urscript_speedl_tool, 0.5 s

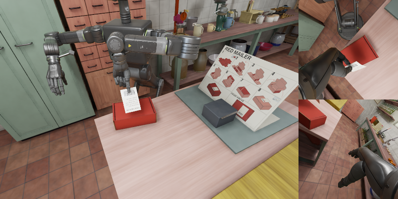R -515 478 731, 2 100 -8, 26 -8 -96, 96, tips 15 -12 123, 21 106 124, 4 106 125, -12 107 122, -28 101 104. L -116 416 594, 18 79 -59, 23 -61 -76, 0, tips 15 -40 124, 17 -51 124, 6 -45 63, -10 -43 56, -22 -42 51. Base. Camera 1430, -3 62 78, 100 4 0

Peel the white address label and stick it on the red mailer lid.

speedl(in_tool([0.004, 0.003, 0.000, 0.00, 0.01, -0.01]), a=5) # right
rq_move(0) # right
set_thumb([0.000, 0.000, 0.000]) # right
set_index([0.000, 0.000, 0.000]) # right
set_middle([0.000, 0.000, 0.000]) # right
set_ring([0.000, 0.000, 0.000]) # right
set_little([0.000, 0.000, 0.000]) # right
speedl(in_tool([-0.009, -0.007, 0.000, -0.01, -0.05, 0.07]), a=5) # left
rq_move(255) # left
set_thumb([0.000, 0.000, 0.000]) # left
set_index([0.000, 0.000, 0.000]) # left
set_middle([0.000, 0.000, 0.000]) # left
set_ring([0.000, 0.000, 0.000]) # left
set_little([0.000, 0.000, 0.000]) # left
set_base([0.000, 0.000, 0.000])
